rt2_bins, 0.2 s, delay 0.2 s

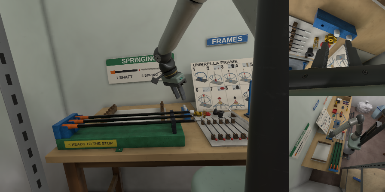R 493 199 110, 25 -33 -91, 80 60 0, 31. Camera -229 264 289, 96 15 -22, 13 -99 -9

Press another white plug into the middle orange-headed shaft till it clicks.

0 131 123 121 117 119 128 182
